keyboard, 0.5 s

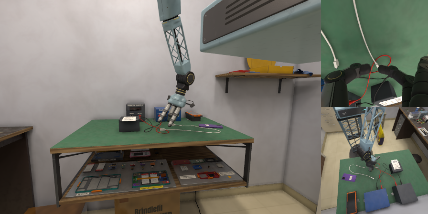R 65 200 862, -29 96 0, -37 -11 -92, 16, tips 0 -21 158, 30 122 159, 0 19 160, -30 124 158. Camera 1076, 0 12 99, 100 -1 0

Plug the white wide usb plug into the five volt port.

> d3 r3 w1 k1 e21 l2 ring 0 1 0
